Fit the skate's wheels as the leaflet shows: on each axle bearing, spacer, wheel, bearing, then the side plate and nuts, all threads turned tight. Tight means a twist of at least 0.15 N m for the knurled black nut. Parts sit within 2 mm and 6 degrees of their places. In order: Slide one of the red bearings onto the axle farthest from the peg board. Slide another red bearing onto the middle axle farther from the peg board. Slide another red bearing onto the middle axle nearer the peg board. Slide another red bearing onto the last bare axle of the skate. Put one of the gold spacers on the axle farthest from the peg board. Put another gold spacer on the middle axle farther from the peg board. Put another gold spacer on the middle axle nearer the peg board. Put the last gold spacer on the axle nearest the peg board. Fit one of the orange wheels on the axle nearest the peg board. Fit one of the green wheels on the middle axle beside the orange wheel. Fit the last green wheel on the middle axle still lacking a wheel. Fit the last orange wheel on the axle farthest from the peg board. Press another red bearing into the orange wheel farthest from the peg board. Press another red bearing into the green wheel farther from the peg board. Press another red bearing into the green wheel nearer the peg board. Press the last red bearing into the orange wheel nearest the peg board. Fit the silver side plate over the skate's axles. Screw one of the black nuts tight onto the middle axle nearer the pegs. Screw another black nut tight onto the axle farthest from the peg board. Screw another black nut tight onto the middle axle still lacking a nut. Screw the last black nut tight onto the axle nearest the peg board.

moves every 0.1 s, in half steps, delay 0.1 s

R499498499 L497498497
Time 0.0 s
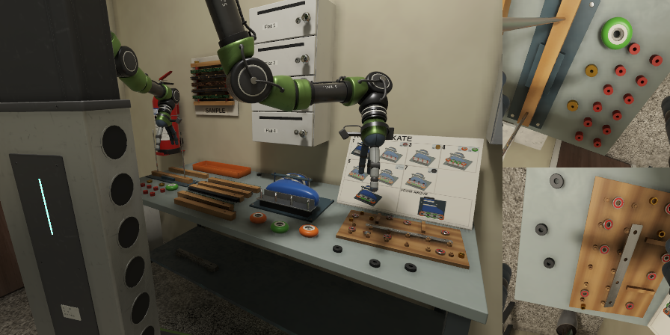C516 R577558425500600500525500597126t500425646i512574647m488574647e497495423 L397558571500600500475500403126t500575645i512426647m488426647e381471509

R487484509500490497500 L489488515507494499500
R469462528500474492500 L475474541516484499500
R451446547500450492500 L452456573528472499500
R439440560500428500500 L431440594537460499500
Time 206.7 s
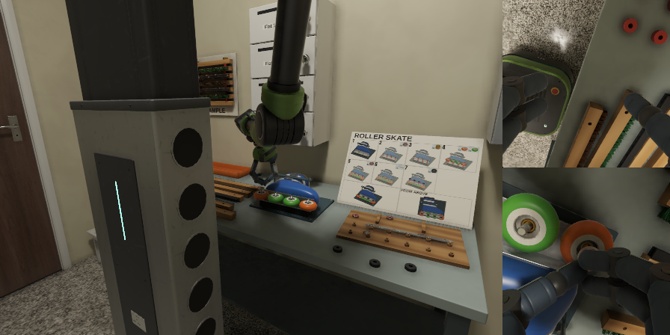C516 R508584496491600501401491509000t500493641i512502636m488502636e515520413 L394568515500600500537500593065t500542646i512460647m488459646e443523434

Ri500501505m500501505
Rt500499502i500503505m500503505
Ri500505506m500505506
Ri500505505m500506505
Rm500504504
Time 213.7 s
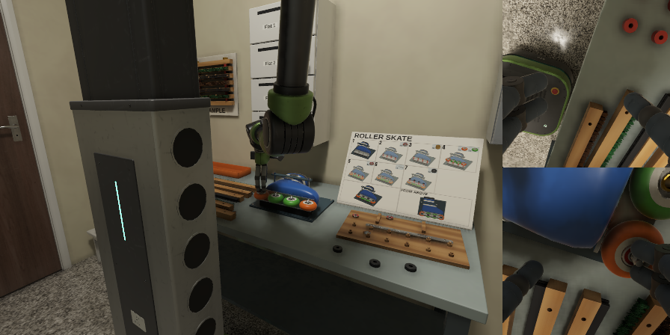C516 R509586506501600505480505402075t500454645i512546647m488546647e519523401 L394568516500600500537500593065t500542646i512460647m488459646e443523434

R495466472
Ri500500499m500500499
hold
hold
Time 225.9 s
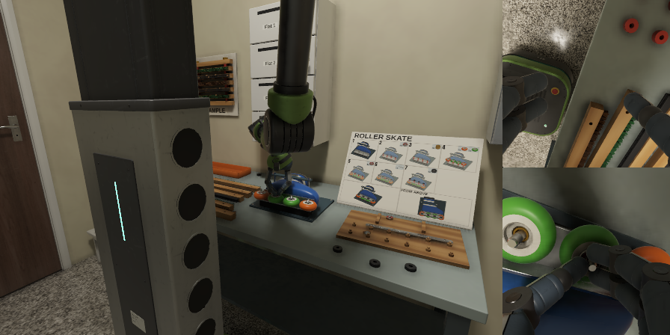C516 R521589487493600502401493515000t500493645i512509647m488509646e520523404 L394568515500600500537500593065t500542646i512460647m488459646e443523434

R497484497496500489500
R498474499498500490500i500500495m500500495
R498470499500500494500i500493499m500492499
Rt500499500i500496500m500496500
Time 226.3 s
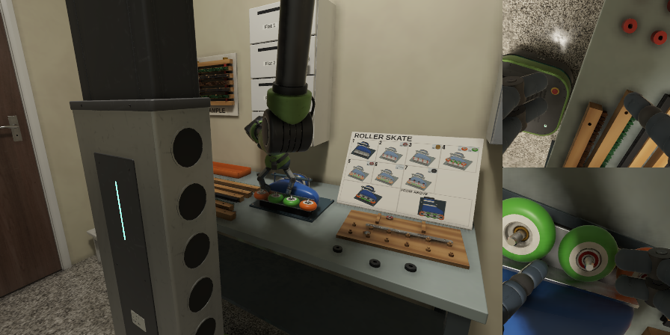C516 R521587487498600500401498515055t500456645i512528631m488528631e519523405 L394568516500600500537500593065t500542646i512460647m488459646e442523434

Rt500516495i500494497m500494497
Rt500503496i500496500m500497500
Rt500508485i500495500m500495500
Rt500505487i500496501
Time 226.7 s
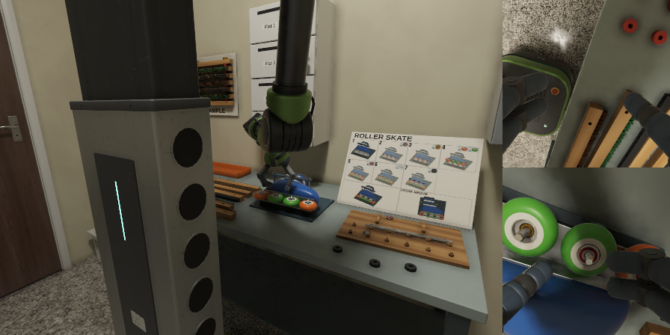C516 R520586487499600500401499515041t500464642i512521630m488521630e519522405 L394568515500600500537500593065t500542646i512460647m488459646e443523434

Rt500508489i500496500m500496500
Rt500510496
Rt500509499
Rt500505498i500497499m500497499
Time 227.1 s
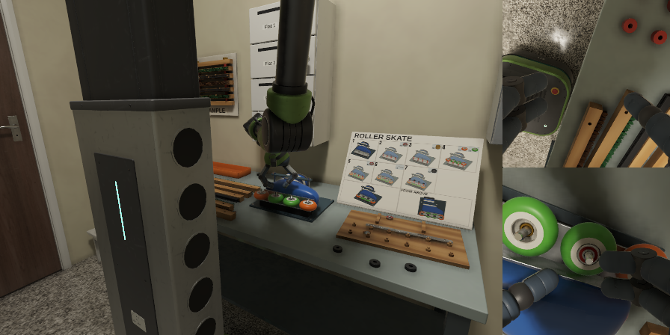C516 R520586487499600500401499515030t500471630i512518630m488518630e519522405 L394568515500600500537500593065t500542646i512460647m488459646e443523434

Rt500512493i500490496m500490496
Rt500505500i500500501m500500501
Rt500503502m500502501
R500494497508504499500t500491504i500514502m500514502
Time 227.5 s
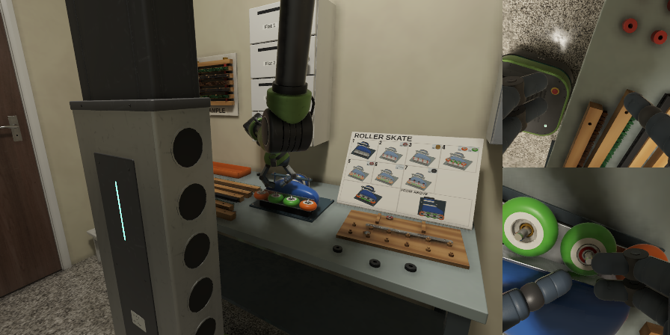C516 R520586487499600500401499515014t500482627i512513629m488513629e519522405 L394568515500600500537500593065t500542646i512460647m488459646e443523434

R498484496524516499500t500483504i500520503m500520503
R496476492541534504500t500477514i500526514m500525514
R495478490553554508500t500481515i500522516m500522516
R492484491554570517500i500514511
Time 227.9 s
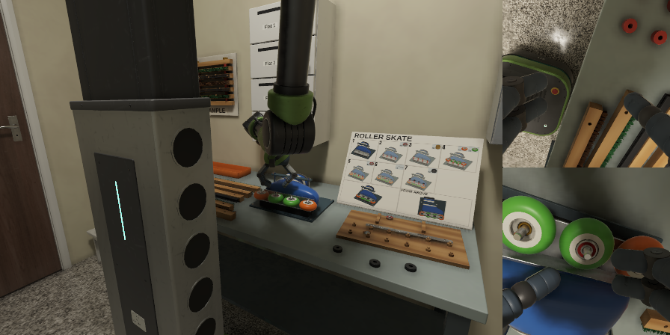C516 R520584487499599511403497522047t500467634i512531635m488531635e519523400 L394568515500600500537500593065t500542646i512460647m488459646e443523434

R491490492547582525500t500494505i500505504
R490492494538588532500t500497502m500501501
R490494497529590540500
R488496495519590545500
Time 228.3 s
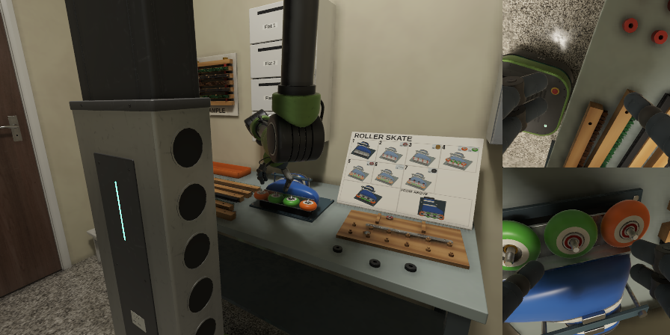C516 R518582486499592540423474558074t500454645i512545646m488545647e521525390 L394568515500600500537500593065t500542646i512460647m488459646e443523434

R487496497511588549500
R488496495504588551500
R488496495500588552500
R487496497497586553500
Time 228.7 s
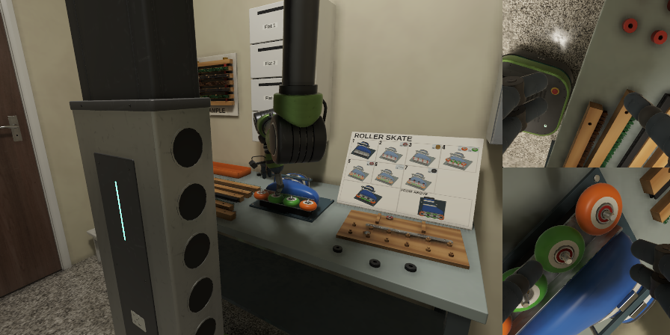C516 R516581486498587549479452585075t500454646i512545646m488545647e522525388 L394568515500600500537500593065t500542646i512460647m488459646e443523434

R487498497493586554500
R486498498489586553500
R488498498484586552500
R487498500477586549500
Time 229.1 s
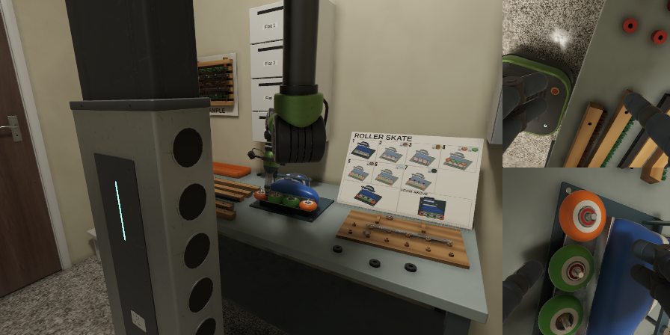C516 R514581486495588547531456584075t500454646i512545646m488545647e522525388 L394568515500600500537500593065t500542646i512460647m488459646e443523434

R487500500471586544500
R487500500462586539500
R487500500456584531500
R486500501447582523500
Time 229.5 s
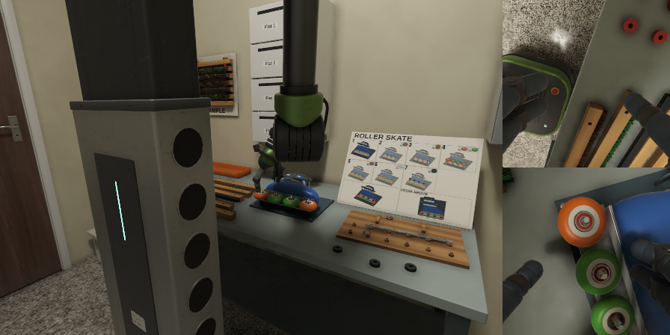C516 R512581486493593536578483560075t500454646i512545646m488545647e523525391 L394568515500600500537500593065t500542646i512460647m488459646e443523434

R485502503440578512500
R486510501442566506500
R490522499461542503500
R494534498
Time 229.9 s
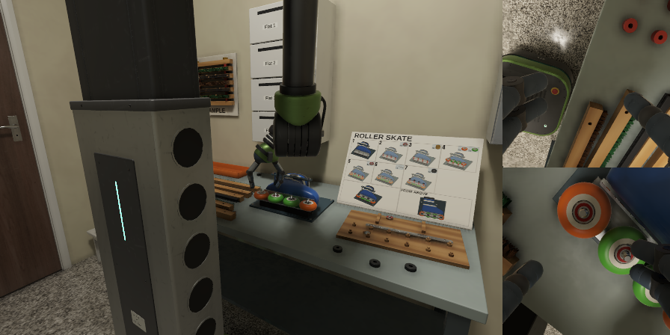C516 R509581486494600507598505520075t500454646i512545646m488545647e523523400 L394568515500600500537500593065t500542646i512460647m488459646e443523434

R498536496
R500534497
R501528496
R501528498
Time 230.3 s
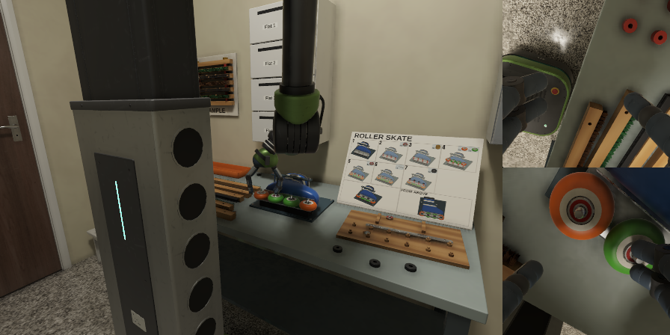C516 R509587486493600499599507511075t500454646i512545646m488545647e524523403 L394568515500600500537500593065t500542646i512460647m488459646e443523434

R500530497
R500534497
hold
R500522497i500501502m500501502
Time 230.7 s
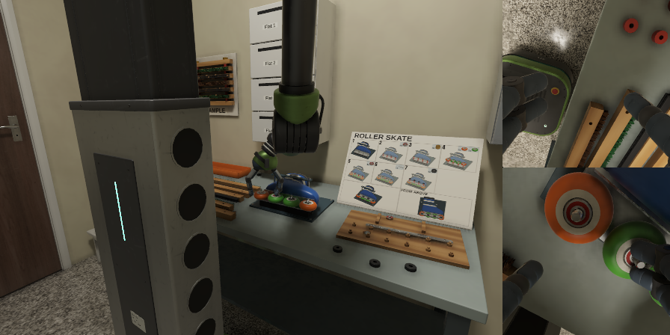C516 R509589486496600500599504511074t500454646i512545645m488545645e523523403 L394567515500600500537500593065t500542646i512460647m488459646e443523434

R500498497m500502503
R507476498i500502503
R521460500
R528454501
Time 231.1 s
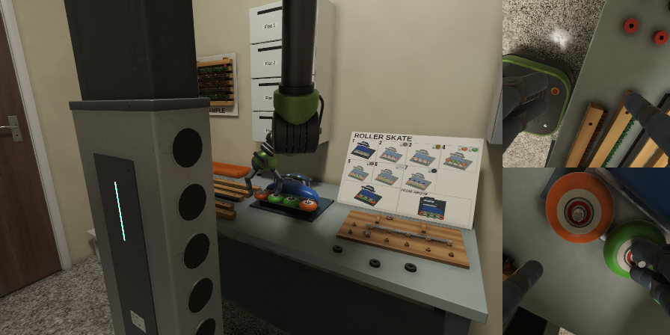C516 R509588486496600499599504511075t500454646i512546647m488546647e523523403 L394568515500600500537500593065t500542646i512460647m488459646e443523434

R523466498i500499500m500499500
Ri500499499m500499499
hold
hold
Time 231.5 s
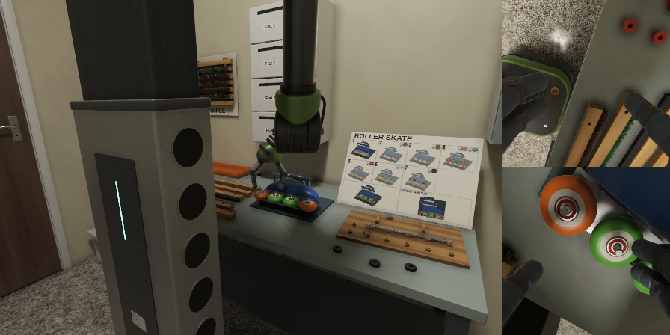C516 R512582486493600499599507511075t500454646i512546648m488546647e524523403 L394568515500600500537500593065t500542646i512460647m488459646e443523434

hold
R528492492500504500500t500506494i500494494m500494493
R558484484501510498500t500512486i500488486m500488486
R598478471500530497500t500513485i500487485m500487485
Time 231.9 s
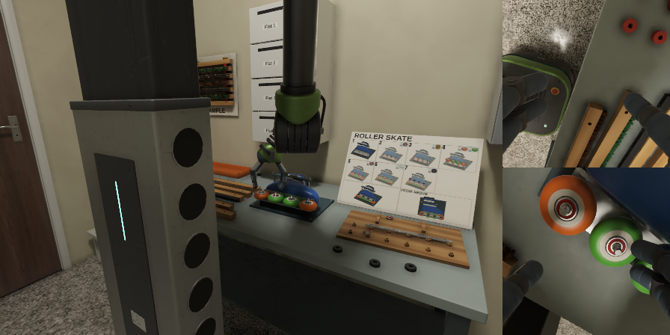C516 R513582486493600499599507511072t500455645i512544646m488544646e524523403 L394568515500600500537500593065t500542646i512460647m488459646e443523434

R625478464500548497500t500511489i500489489m500489490
R643482459500566497500t500510495i500490495m500490496
R650486457500576497500t500510498i500490498m500490498
R651492455498580496500t500506499i500494499m500494499
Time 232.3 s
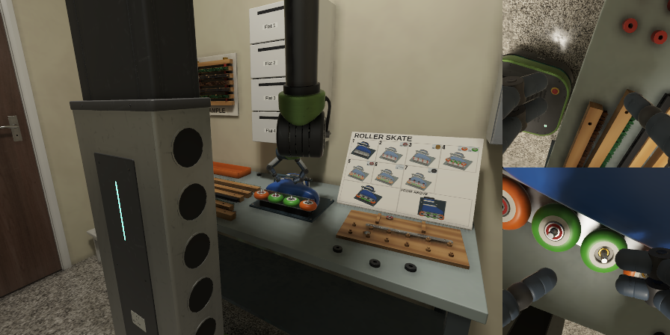C516 R535578480494600501598506482039t500471630i512527631m488527631e527524394 L394568515500600500537500593065t500542646i512460647m488459646e443523434

R651496458498582496500t500506500i500495500m500495500
R651502458497582495500t500503498i500498499m500498499
R651506458497582495500t500509496i500494498m500493498
R651512458497582495500t500503499i500498499m500498499
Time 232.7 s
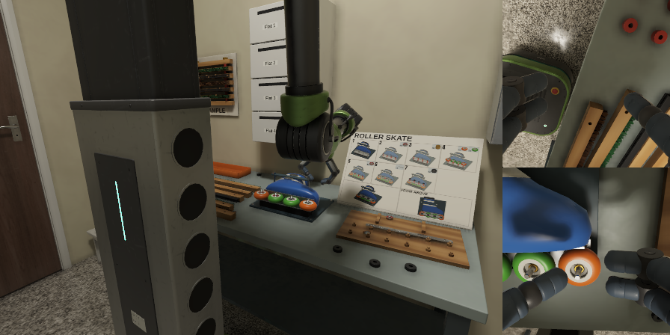C516 R558578474496600502583505444027t500478629i512522630m488522631e527524391 L394568515500600500537500593065t500542646i512460647m488459646e443523434

R651518458497582495500t500507497i500495498m500495498
R650526459497582495500t500497502i500501501m500502501
R647534460497580495500
R643546461498576496500t500495503
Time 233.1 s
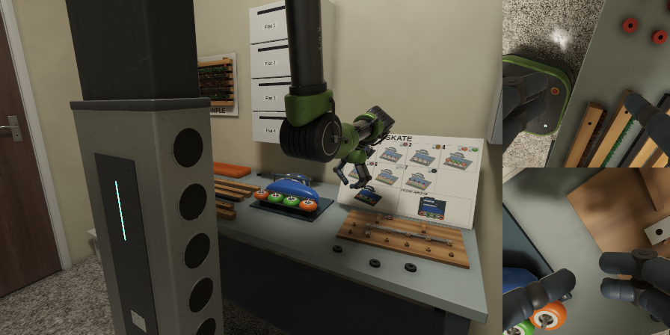C516 R584581467498600501547502412017t500484627i512518629m488518629e530524392 L394568515500600500537500593065t500542646i512460647m488459646e442523434

R635558462497570497500m500501501
R612564470497552497500
R582562478498532496500
R546544486500514497500
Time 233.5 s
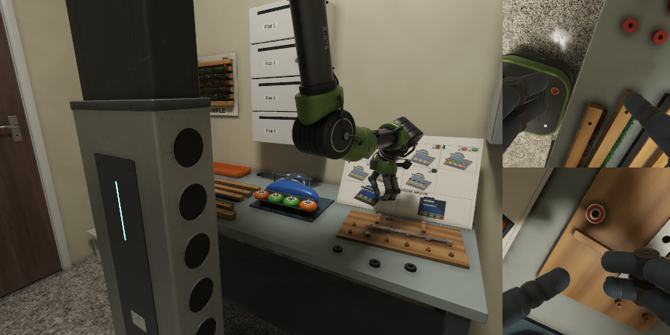C516 R609591461499600500505500400024t500479630i512520630m488520631e540522396 L394568515500600500537500593065t500542646i512460647m488459646e443523434

hold
hold
hold
hold
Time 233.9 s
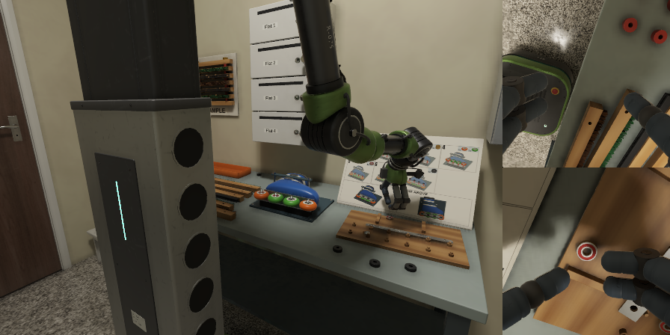C516 R613595459500600500501500400024t500479630i512520630m488520631e542522396 L394567515500600500537500593065t500542646i512460647m488459646e443523434

R500500500
hold
R500510500
R498530499
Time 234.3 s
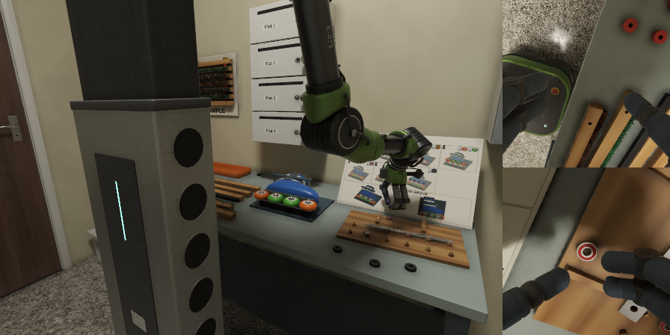C516 R613595460500600500502500400024t500479630i512520630m488520631e542522396 L394568515500600500537500593065t500542646i512460647m488459646e443523434

R498546496500502500500
R498552496
R500546497
R498534499
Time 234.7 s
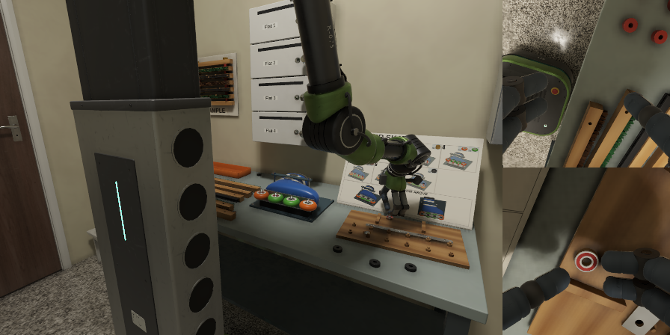C516 R613603459500600500501500400024t500479630i512520630m488520631e544521398 L394568515500600500537500593065t500542646i512460647m488459646e443523434

R500522500
hold
hold
hold
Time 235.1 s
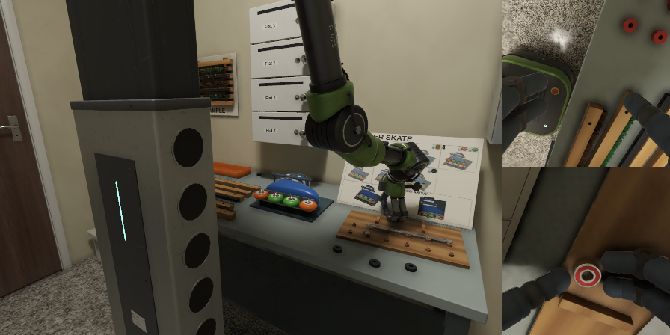C516 R613606460500600500501500400023t500480629i512520630m488520631e545521398 L394568515500600500537500593065t500542646i512460647m488459646e443523434

hold
Rt500504501i500496501m500495500
hold
Ri500495500m500495500
Rt500504501i500495500m500495500
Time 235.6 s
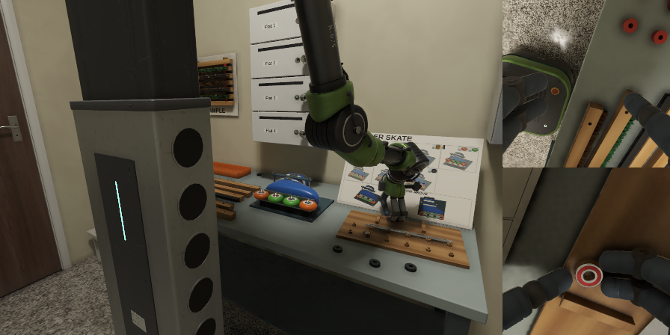C516 R613606460500600500501500400019t500481629i512517631m488517631e545521398 L394568515500600500537500593065t500542646i512460647m488459646e442523434

Rt500505500i500495500m500495500
Ri500495500m500495500
Rt500500499i500498500m500500499
Rt500503498i500498498m500498498
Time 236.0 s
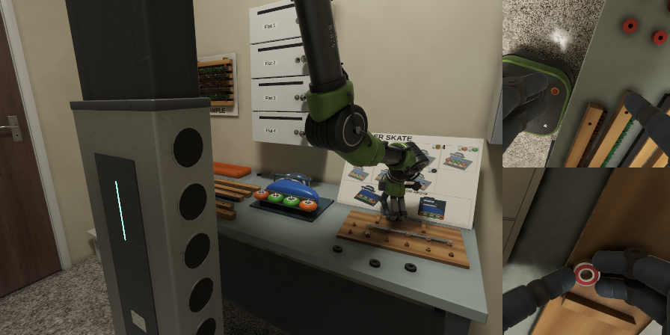C516 R613606460500600500501500400013t500483630i512513631m488513631e545521398 L394568515500600500537500593065t500542646i512460647m488459646e443523434

Rt500506496i500496497m500496497
Rt500509496i500495497m500494497
R497494495
R497474495t500507497
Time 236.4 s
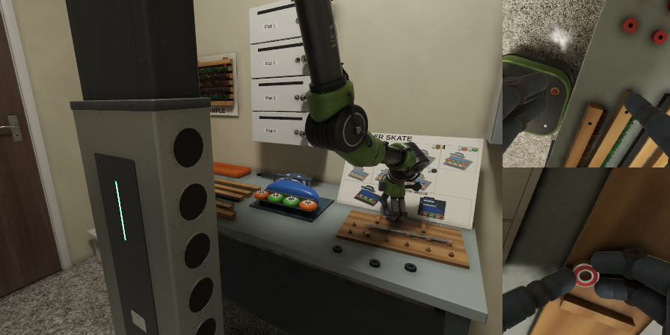C516 R613606460500600500501500400012t500484628i512512630m488513630e545521398 L394568515500600500537500593065t500542646i512460647m488459646e443523434

R487446500500496500500t500504499i500495497
R472408505500492500500t500504498
R439392514500482500500
R401394521500474500500
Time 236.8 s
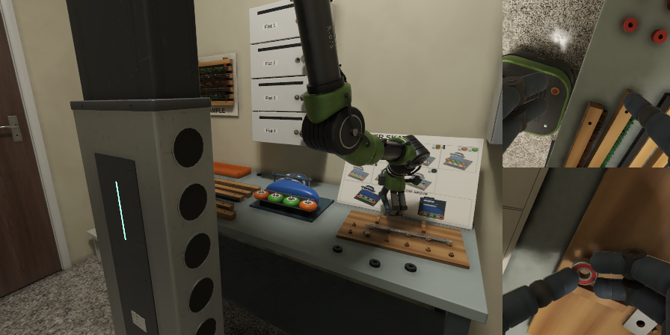C516 R611596460500600500503500400009t500486628i512511630m488512630e539523395 L394567515500600500537500593065t500542646i512460647m488459646e443523434

R370412529500466500500
R351432533499464502500
R343450537499462502500
R337466537499462502500
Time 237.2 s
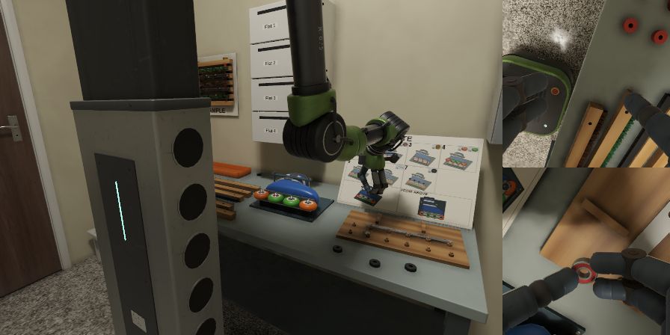C516 R589582465501600500522500402009t500486628i512511630m488512630e528525389 L394568515500600500537500593065t500542646i512460647m488459646e443523434

R334478538499460502500
R333488536500460503500
R333496536500462503500
R334506538502462501500
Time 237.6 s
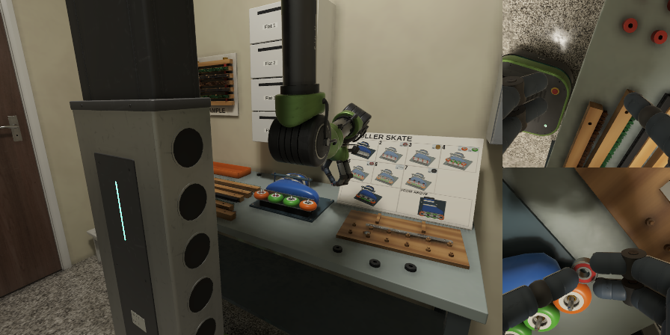C516 R562578472501600499544499410009t500486628i512511630m488512630e522525383 L394568515500600500537500593065t500542646i512460647m488459646e443523434

R348516534502468501500
R369526528500478503500
R406526518500488503500
R448516508
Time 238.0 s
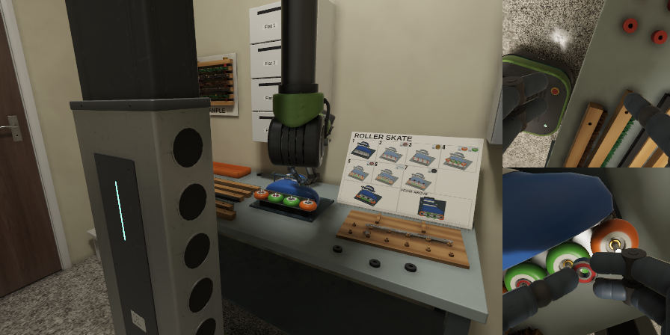C516 R540580477501600499557499418009t500486628i512511630m488512630e521525381 L394568515500600500537500593065t500542646i512460647m488459646e443523434

hold
R496502499
R498500499
R500500500502500501500
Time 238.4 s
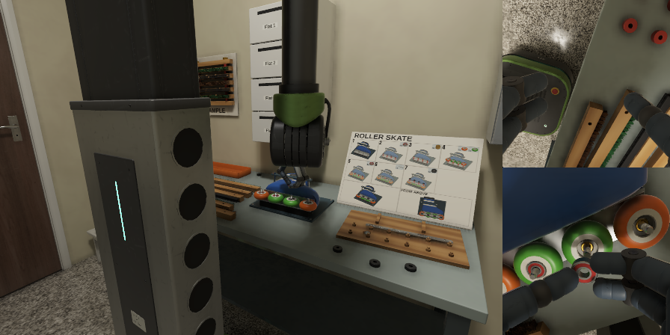C516 R533582478501600499559499420009t500486628i512511630m488512630e521525381 L394568515500600500537500593065t500542646i512460647m488459646e443523434

hold
hold
hold
R501508496505500507500
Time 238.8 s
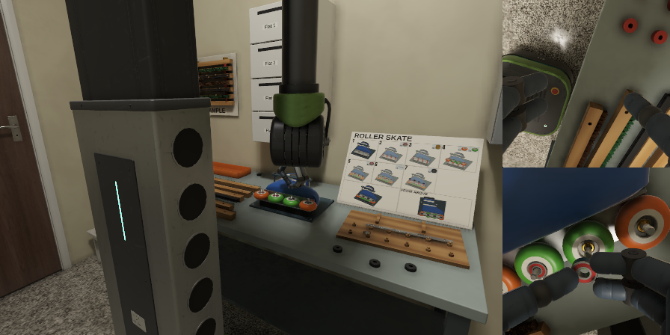C516 R533582478500600500559500419009t500486628i512511630m488512630e521525381 L394568515500600500537500593065t500542646i512460647m488459646e443523434

R501516493511500512500
R502524491513500516500
R502526491512500513500
R502526494
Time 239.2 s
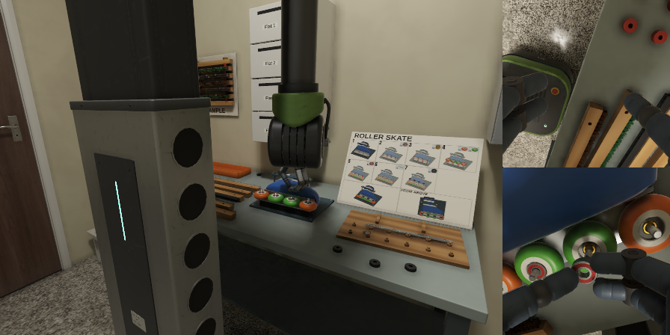C516 R533586478493600506559509420009t500486628i512511630m488512630e520525379 L394568515500600500537500593065t500542646i512460647m488459646e443523434

R501522496
R500516497
R498512499
hold
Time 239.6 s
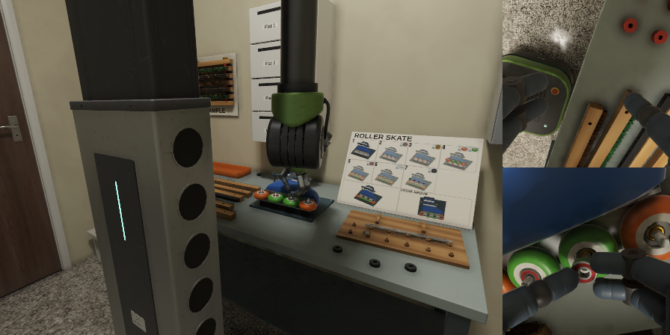C516 R533589477491599507559511420009t500486628i512511630m488512630e520525378 L394568515500600500537500593065t500542646i512460647m488459646e443523434

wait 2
Rt500503499i500498499m500497499
R500498497t500501500i500500501m500500501
R500496497t500498500i500502500m500502500
R498490499497500497500t500497500i500503500m500503500
R493476505482498484500
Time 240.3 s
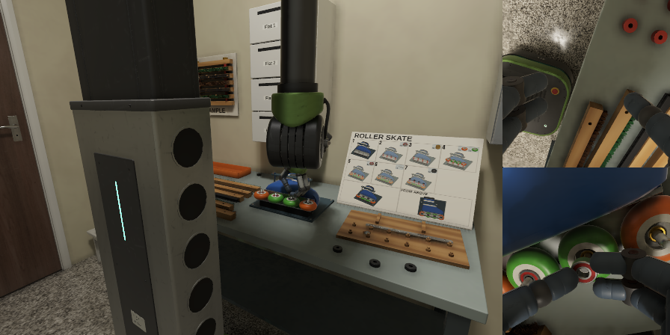C516 R533589477491599507559511420010t500485629i512512630m488512630e520525378 L394568515500600500537500593065t500542646i512460647m488459646e443523434

R491462511469500471500i500504500m500503500
R491464511472500471500t500499501i500503501
Rm500502501
hold
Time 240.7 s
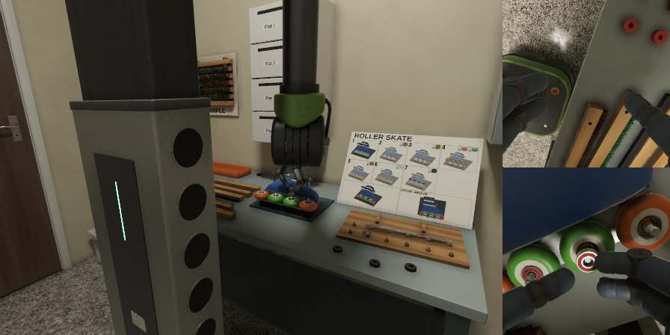C516 R532584478504600494559493420016t500483629i512515630m488515630e522525383 L394568515500600500537500593065t500542646i512460647m488459646e443523434

Rm500501500
Ri500501500
hold
hold
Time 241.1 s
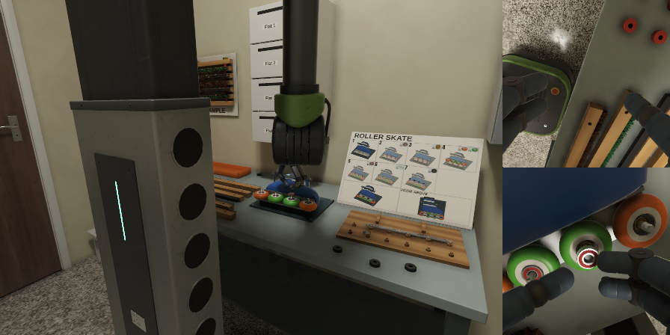C516 R532584479506599492559490420017t500482629i512516631m488517631e522525384 L394568515500600500537500593065t500542646i512460647m488459646e443523434

R500500500t500507507i500490503m500490503
Rt500511506
Rt500511506i500490503m500490503
Rt500511505i500489502m500489502
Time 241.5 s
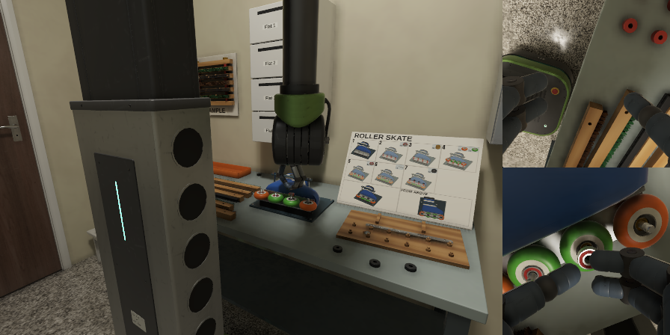C516 R532584479506600492559490420004t500489635i512510634m488509633e522525384 L394568515500600500537500593065t500542646i512460647m488459646e443523434

Rt500505506i500489502m500489502
Rt500500507i500492502m500492502
Rt500496506i500497504m500497504
Ri500501505m500501505
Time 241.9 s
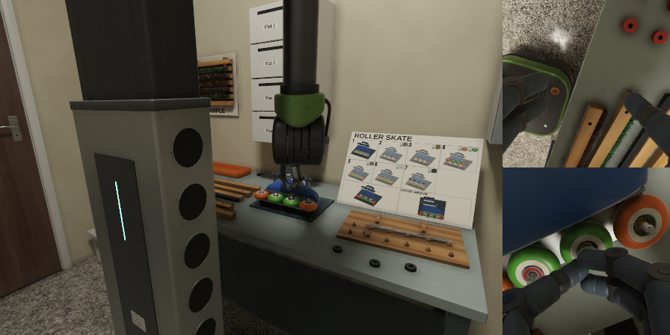C516 R532584479506600492559490420000t500493643i512501638m488501638e522525384 L394568515500600500537500593065t500542646i512460647m488459646e443523434

Ri500503505m500503505
Ri500505505m500505505
Ri500505505m500505505
hold
hold
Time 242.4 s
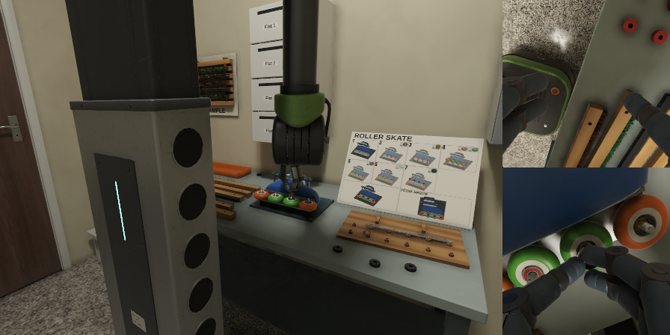C516 R532584479506600492559490420000t500490646i512507646m488507645e522525384 L394568515500600500537500593065t500542646i512460647m488459646e443523434

R500504497
R500512497
R500518497
R500520497
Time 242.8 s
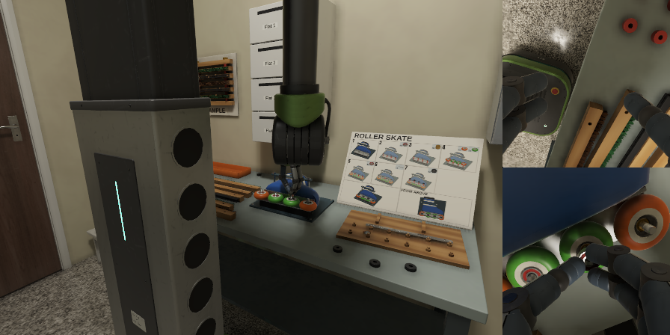C516 R532585479506600492559490420001t500491645i512508647m488508647e522525384 L394568515500600500537500593065t500542646i512460647m488459646e443523434

R498524496t500501500
R498530496
R501530496505500504500t500500501i500498500m500498500
R502532494508500506500t500499501i500497499
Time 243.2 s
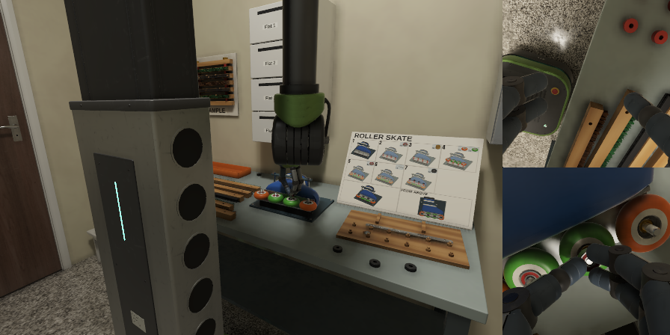C516 R532586479506600493559490420000t500492645i512509647m488509647e522525384 L394568515500600500537500593065t500542646i512460647m488459646e443523434

R502532494511500509500t500498501m500497500
R502530494512500510500i500496499m500496500
R502530494511500509500
R500528494509500508500
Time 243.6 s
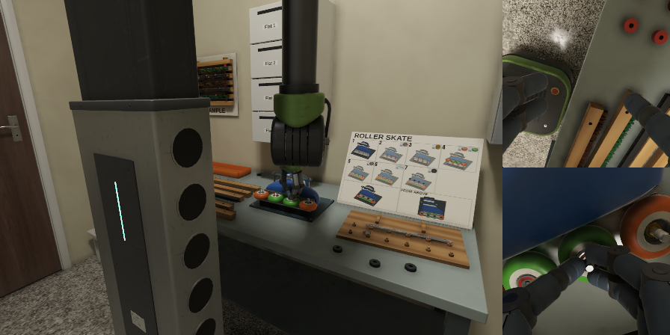C516 R533589478501600500559499419000t500490646i512506646m488507646e522525381 L394567515500600500537500593065t500542646i512460647m488459646e443523434

R500528494t500501500i500503502m500501501
Rt500501499i500506503m500504501
Ri500509504m500507502
R501526496499500502500i500511505m500509504
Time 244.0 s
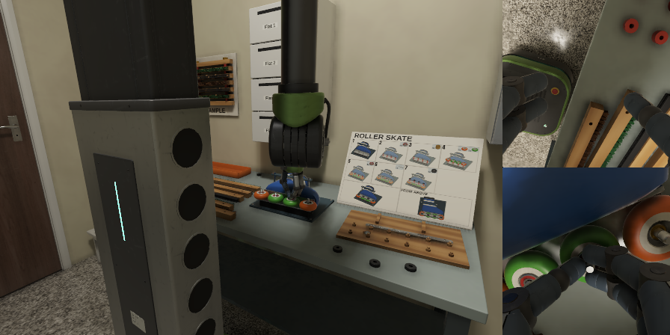C516 R532589478499600503559503419000t500491645i512506645m488506645e521525380 L394568515500600500537500593065t500542646i512460647m488459646e443523434

Rt500500501i500513506m500511505
Rt500500502i500513506
R500526494
R500524494t500483502i500517501m500517501
R502514494496500499500t500462500i500525485m500525485
